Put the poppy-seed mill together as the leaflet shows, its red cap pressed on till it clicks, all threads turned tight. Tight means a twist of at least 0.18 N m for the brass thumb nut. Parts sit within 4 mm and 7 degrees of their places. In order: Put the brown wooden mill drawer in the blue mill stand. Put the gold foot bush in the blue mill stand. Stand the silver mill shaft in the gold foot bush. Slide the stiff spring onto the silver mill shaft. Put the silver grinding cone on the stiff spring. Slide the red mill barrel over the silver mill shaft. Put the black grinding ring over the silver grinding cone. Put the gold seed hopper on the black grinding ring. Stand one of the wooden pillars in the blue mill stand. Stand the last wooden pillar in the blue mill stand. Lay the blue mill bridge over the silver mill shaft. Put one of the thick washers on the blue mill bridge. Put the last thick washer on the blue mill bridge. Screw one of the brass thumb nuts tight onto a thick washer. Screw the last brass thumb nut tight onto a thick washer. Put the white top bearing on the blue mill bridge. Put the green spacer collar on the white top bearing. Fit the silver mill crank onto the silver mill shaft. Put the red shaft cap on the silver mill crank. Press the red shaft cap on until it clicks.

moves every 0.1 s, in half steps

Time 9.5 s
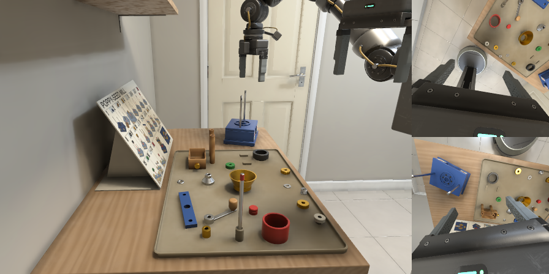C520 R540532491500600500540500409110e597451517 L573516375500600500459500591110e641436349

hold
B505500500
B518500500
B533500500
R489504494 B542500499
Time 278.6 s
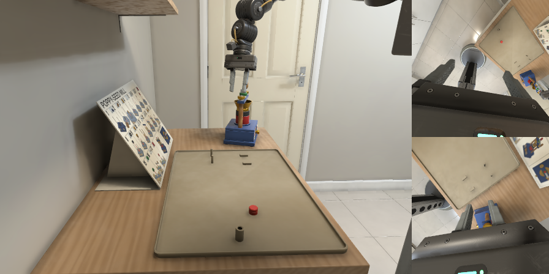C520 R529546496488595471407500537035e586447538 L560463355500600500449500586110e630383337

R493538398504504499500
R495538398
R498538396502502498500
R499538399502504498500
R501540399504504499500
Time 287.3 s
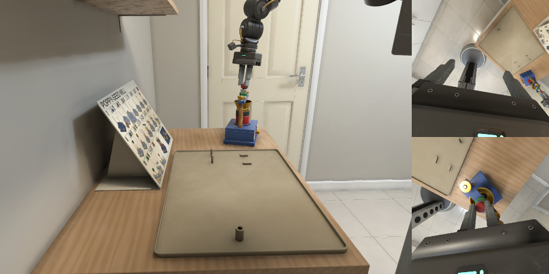C520 R539544530488599488430500572021e599440540 L560463355500600500449500586110e630383337

R502506500
hold
R500502500
hold
hold
R500502498500500500510
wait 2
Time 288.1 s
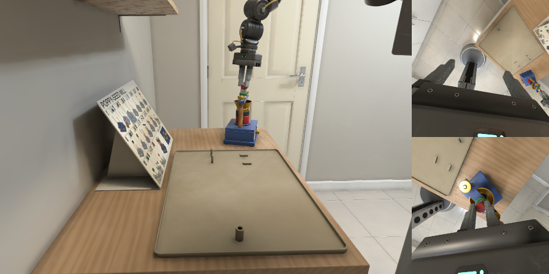C520 R539545530488599488430500572026e599440540 L560463355500600500449500586110e630383337

hold
R500498500
R502490500509500491500e488502498
R504482503517500484500
R502480500517500482500
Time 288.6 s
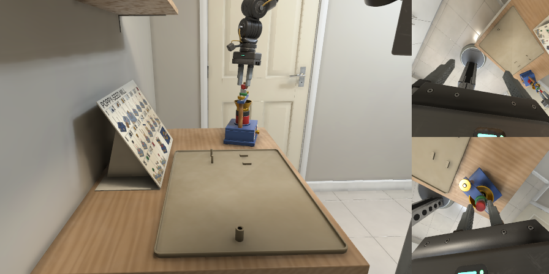C520 R539543531493600494430500571031e596441539 L561463355500600500449500586110e630383337

R500486500514500486500
R500492500
R502498500503500496500
hold
R502500500500500500469
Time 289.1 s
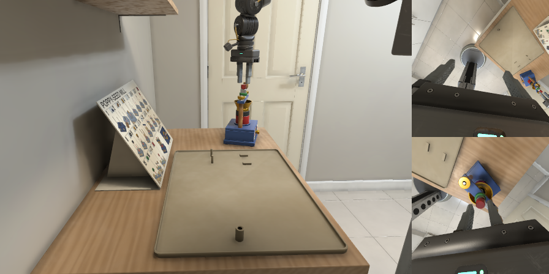C520 R540541531500600500430500572031e592440538 L560463355500600500449500586110e630383337

hold
hold
hold
hold
hold
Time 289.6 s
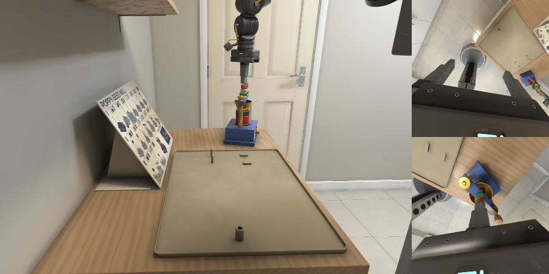C520 R539541531500600500430500571000e592440538 L560463355500600500449500586110e630383337

hold
R500504500
R500508500
R500510500
R500510500
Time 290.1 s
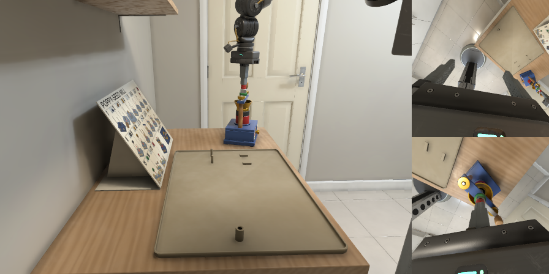C520 R539543531500600500430500572000e592441538 L560463355500600500449500586110e630383337

hold
hold
R500508500
hold
hold
R498514502
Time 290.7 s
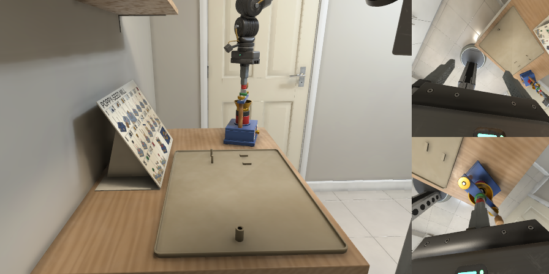C520 R540543531499600500430500572000e592441538 L561463355500600500449500586110e630383337

R498520502
R498524502
R498528502
R497530504
hold
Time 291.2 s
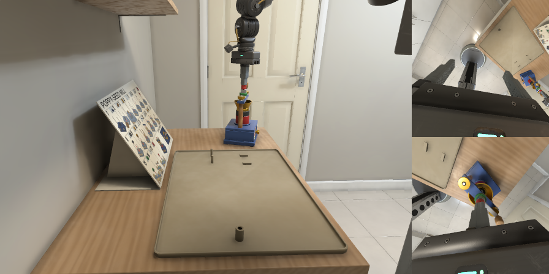C520 R540543530499600501430499572000e591441538 L562463354500600500449500586110e630383337

hold
R495532505
R495536505
hold
hold
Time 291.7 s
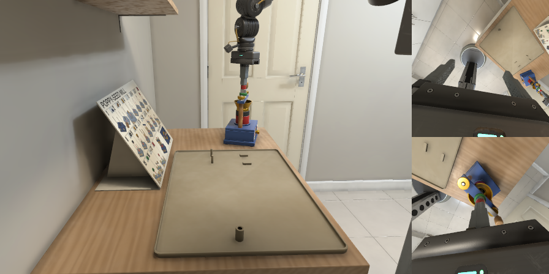C520 R539543531499600501430499572000e591441538 L562463354500600500449500586110e630383337

hold
hold
R498520502
R502502500498500498512
R502480498
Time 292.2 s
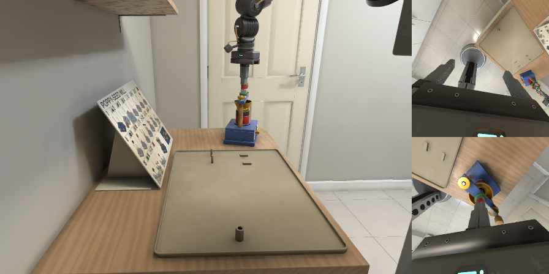C520 R540543531500600500430500572007e591441538 L560463355500600500449500586110e630384337

R505460493500500500527
R522456475500500500500
R541464458500500500524
R557472442e540484504
R565476433500500500530
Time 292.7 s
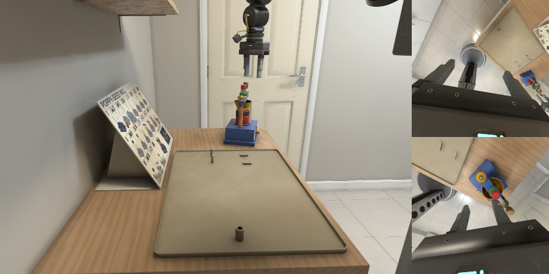C520 R549533521500600500430499572056e598435538 L561463355500600500449500586110e630384337

R565480429
R565482433498500500516
R553484445
R536488461
R519494479500500498500
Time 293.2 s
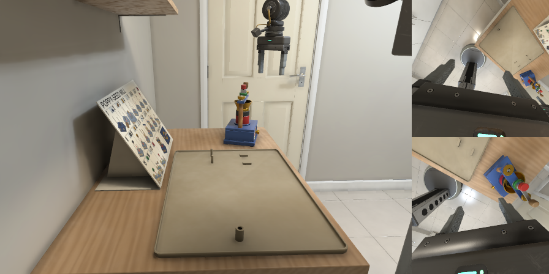C520 R562529507499600500430499572079e606431538 L561463355500600500449500586110e630384337

hold
hold
hold
hold
hold
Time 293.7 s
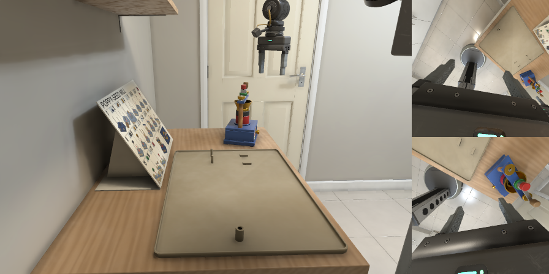C520 R562529507500600500430500572079e606431538 L560463355500600500449500586110e630384337

hold
R502500498
hold
R500500500
hold
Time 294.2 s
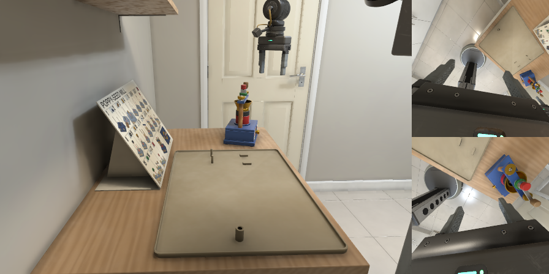C520 R562529507500600500430500572079e606431538 L560463355500600500449500586110e630384337

hold
hold
hold
hold
hold
hold
